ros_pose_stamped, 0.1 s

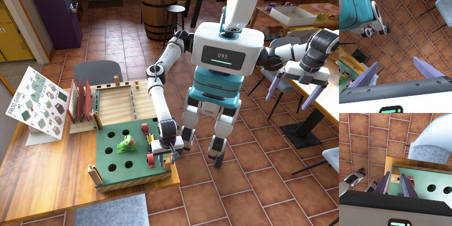R 609 -106 132, -1 0 -100, 56 -83 0, 42. L 319 304 418, 0 0 -100, 0 100 0, 128. Base. Camera 1022 46 939, -65 -23 -73, -36 93 2
right_pose: {position: {x: 0.6092, y: -0.1062, z: 0.1319}, orientation: {x: 0.957, y: 0.291, z: -0.005, w: 0.000}}
right_gripper: {position: 0.0422}
left_pose: {position: {x: 0.3189, y: 0.3037, z: 0.4185}, orientation: {x: 0.000, y: 1.000, z: 0.000, w: 0.000}}
left_gripper: {position: 0.1280}
base: {forward: 0.0000, left: 0.0000, turn_left: 0.000}

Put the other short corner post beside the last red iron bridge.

right_pose: {position: {x: 0.6067, y: -0.1093, z: 0.1629}, orientation: {x: 0.957, y: 0.291, z: -0.005, w: 0.000}}
left_pose: {position: {x: 0.3186, y: 0.3039, z: 0.4187}, orientation: {x: 0.000, y: 1.000, z: 0.000, w: 0.000}}
